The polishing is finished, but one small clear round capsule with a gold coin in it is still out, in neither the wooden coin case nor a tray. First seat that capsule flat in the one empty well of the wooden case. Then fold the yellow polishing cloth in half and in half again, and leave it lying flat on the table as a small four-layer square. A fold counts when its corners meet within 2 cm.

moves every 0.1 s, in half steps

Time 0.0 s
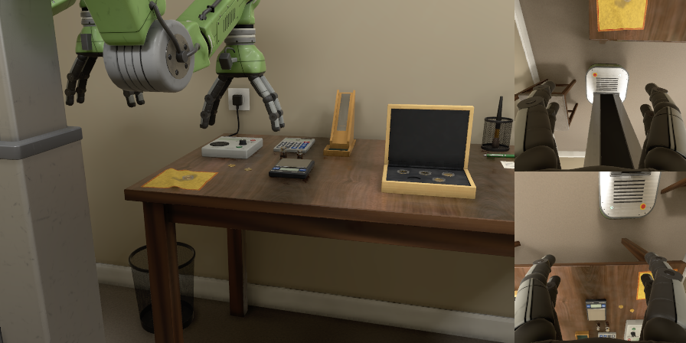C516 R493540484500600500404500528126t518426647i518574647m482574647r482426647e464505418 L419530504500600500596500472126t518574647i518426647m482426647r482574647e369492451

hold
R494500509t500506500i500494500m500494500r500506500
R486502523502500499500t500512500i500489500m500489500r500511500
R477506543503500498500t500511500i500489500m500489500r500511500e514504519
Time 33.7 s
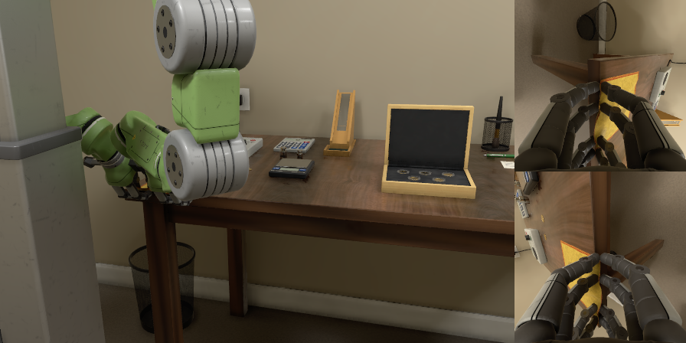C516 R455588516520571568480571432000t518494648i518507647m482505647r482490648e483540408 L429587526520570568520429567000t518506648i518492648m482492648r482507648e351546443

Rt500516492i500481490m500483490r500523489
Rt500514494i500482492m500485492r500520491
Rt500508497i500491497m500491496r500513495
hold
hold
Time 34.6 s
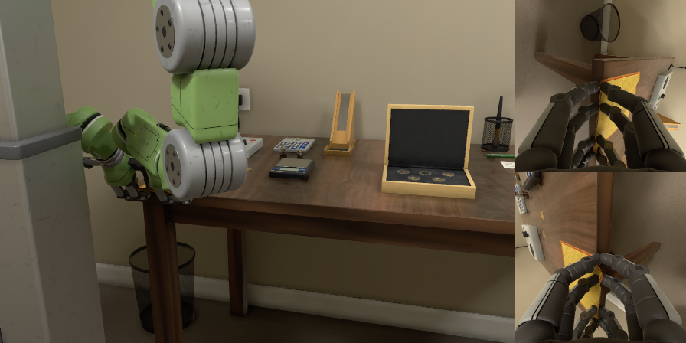C516 R455587516520572567484570430000t518495648i518506647m482506647r482491648e481540409 L428587525519572567516431570000t518506648i518492648m482492648r482507648e352546443

R506470520472500508500t500510495i500487494m500488494r500515493 L504470518472500508500t500490495i500514494m500514494r500487493
R505464523469500510500t500511494i500486493m500486493r500516492 L508466524467500511500t500489495i500515493m500515493r500485493
R507464526462500512500t500512494i500484493m500485493r500518492 L510464527462500512500t500488494i500517492m500516492r500484492
R509462530460500511500t500513494i500483492m500484492r500519491 L511464529461500513500t500487494i500518492m500518492r500482492
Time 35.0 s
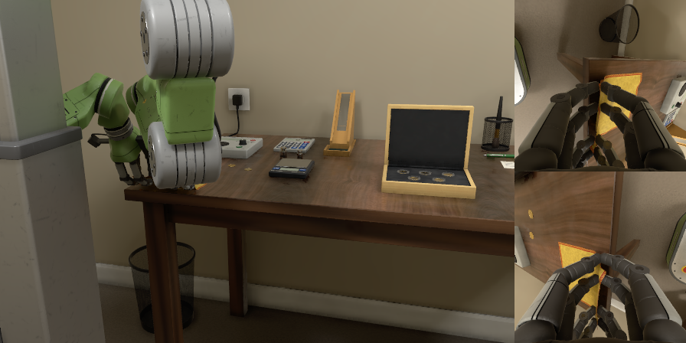C516 R456580520514588546480548414000t518496647i518507647m482506647r482492648e473539420 L429580529513588546520452586000t518506648i518492648m482493648r482507648e367548451

R510464534460500511500t500513493i500482491m500482491r500520490 L511466533461500513500t500486493i500519491m500519491r500481490
R511468536461500510500r500520490 L511468536461500513500i500520490m500520490r500480490
R511472536464500511500t500513493 L511472536462500512500t500485493i500521490
R510474534464500511500 L510476534464500511500
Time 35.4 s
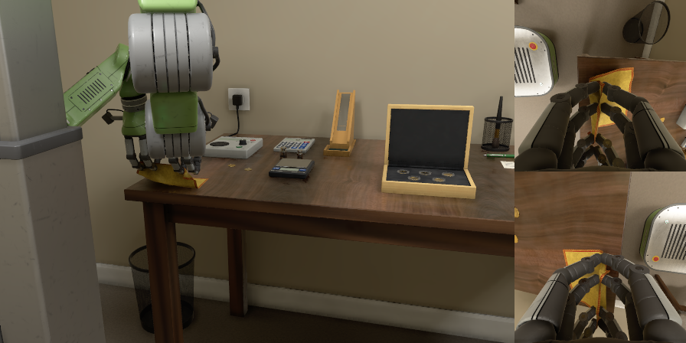C516 R459574528506598519477520405000t518496647i518507647m482506647r482492647e467533442 L432573536505598519523480595000t518506648i518492648m482493647r482507648e384543469

R508480528468500509500 L509482530469500510500
R506484525474500507500 L508484524475500509500t500486493
R503490512486500504500 L503490512486500504500
Le504482510
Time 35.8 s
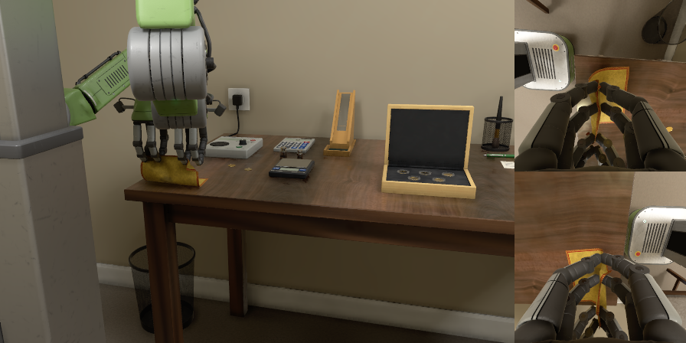C516 R460571533500600500477500403000t518496647i518507647m482506647r482492647e467525458 L433570541500600500523500597000t518504647i518490649m482493647r482507648e392534482

L499500494500500500500
L499500494r500479489
Li500523488
hold
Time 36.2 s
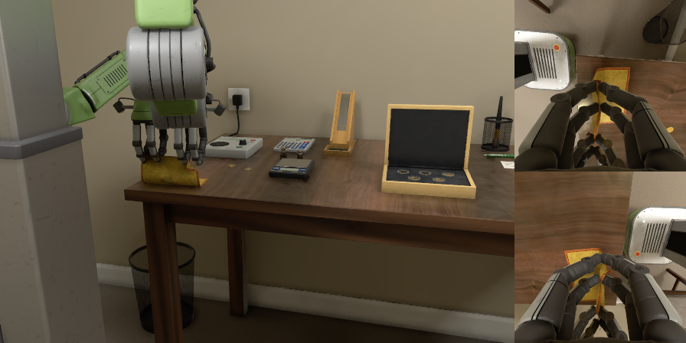C516 R460570532500600500477500403000t518496647i518507647m482506647r482492647e467525457 L433570541500600500523500597000t518504647i518490649m482493647r482507648e391534482

hold
hold
hold
hold
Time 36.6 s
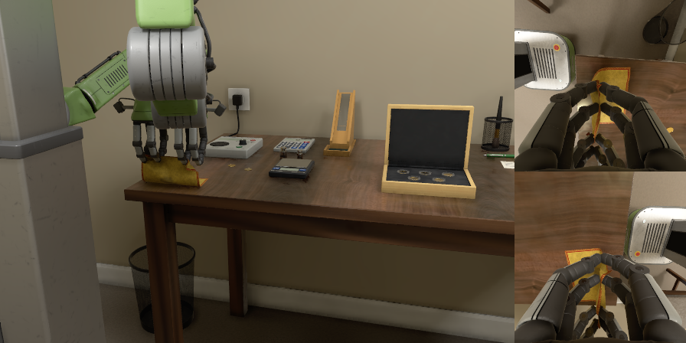C516 R460570532500600500477500403000t518496647i518507647m482506647r482492647e467525457 L433570541500600500523500597000t518504647i518490649m482493647r482507648e391534481

hold
R498498497 L500498496
hold
hold
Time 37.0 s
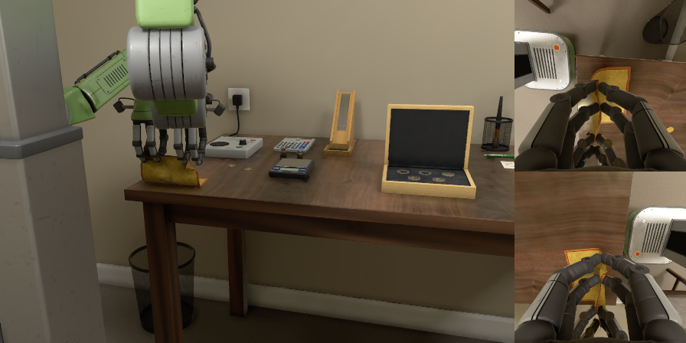C516 R460570532500600500477500403000t518496647i518507647m482506647r482492647e467525457 L433570541500600500523500597000t518503646i518490649m482493647r482507648e391534481

hold
hold
hold
hold
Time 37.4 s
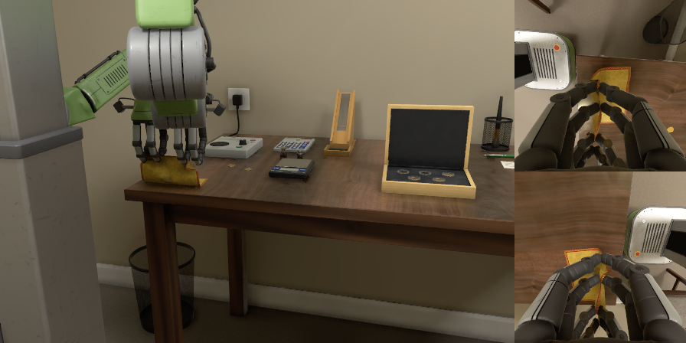C516 R460570532500600500477500403000t518496647i518507647m482506647r482492647e467525457 L433570541500600500523500597000t518503646i518490649m482493647r482507648e391534481

hold
hold
hold
hold
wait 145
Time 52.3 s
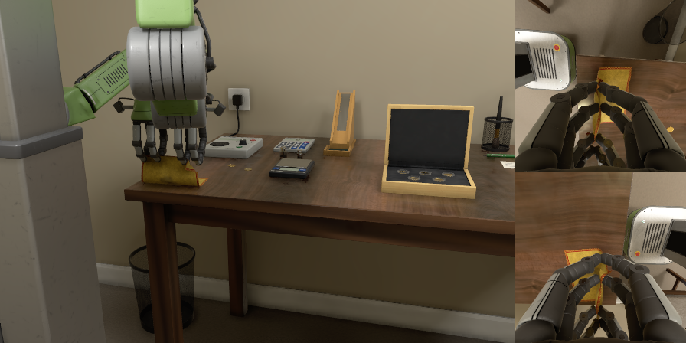C516 R460570532500600500477500403000t518496647i518507647m482506647r482492647e466525457 L433570541500600500523500597000t518503646i518491648m482493647r482507648e391534481

R502500511489498505500 L500500507490498504500
R504500521478496507500 L501502516478494507500
R504502533472496508500 L503504524470494509500
R505504535468496509500 L504504526469494510500
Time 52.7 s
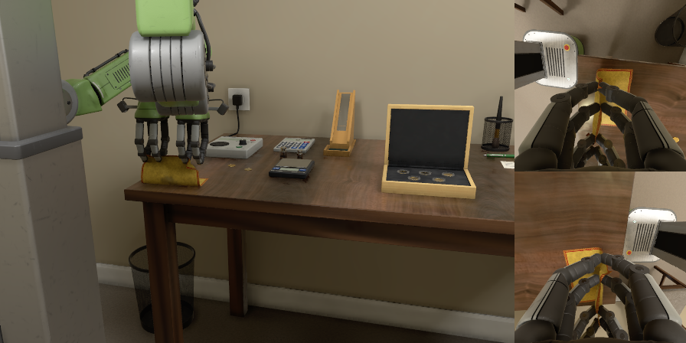C516 R460571535497599489479489403000t518496647i518507647m482506647r482492647e467519469 L433571543497599489521511597000t518503646i518491648m482493647r482507648e395526489

R504504533465494508500 L500508523466492510500
R503506531465494508500e503466557 L499510522465492508500e530430578
R503508531468496509500e506444607 L500512519465492508500e529438581
R502510529468496509500 L501514516469492507500
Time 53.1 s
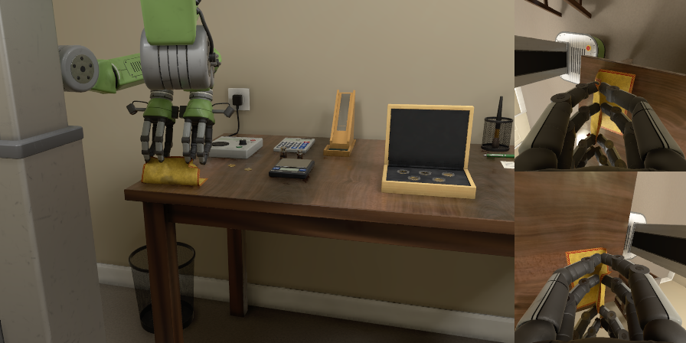C516 R461573542492593463484462409000t518496647i518507647m482506647r482492647e468508491 L433573548491592463514538591000t518504647i518492648m482494647r482508648e402512506

R503506524480496506500 L500512514480494506500i500520490
R502506515494496501500e500492538 L499512510492494503500e509484530
R500502507 L499506503
hold
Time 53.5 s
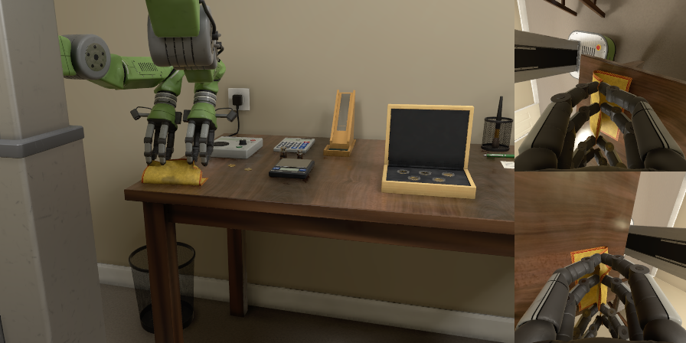C516 R461575547491586450488449415000t518496647i518507647m482507647r482492648e468503502 L434576551490586450508551586000t518503647i518493648m482494647r482508648e404508514

hold
hold
R501498497
hold
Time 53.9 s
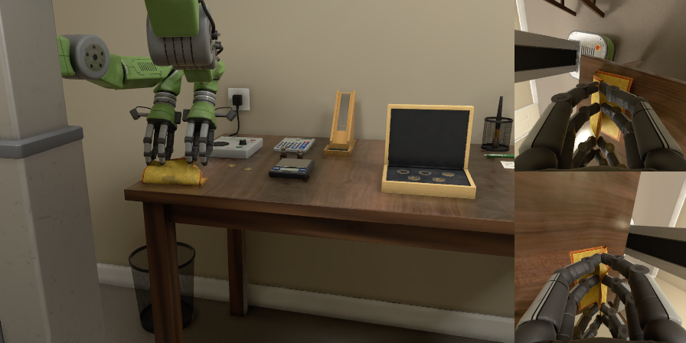C516 R461575547491587451488450414000t518496647i518507647m482506647r482492648e468503502 L434576551490586451508550586000t518503647i518493648m482494647r482508648e404508514

hold
hold
hold
hold
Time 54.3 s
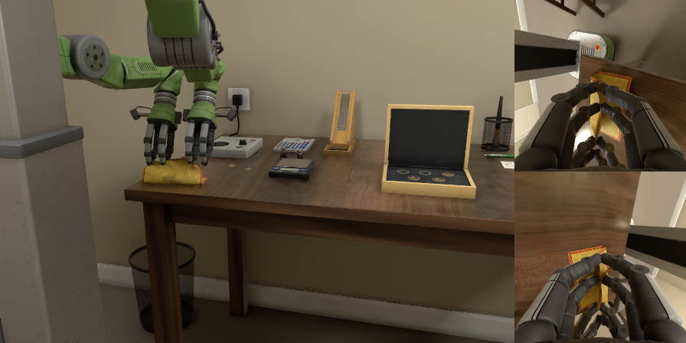C516 R461574547491587451488450414000t518496647i518507647m482506647r482492648e468503502 L434576551490586451508550586000t518503646i518492648m482494647r482508648e404508514

hold
R501498497
hold
hold
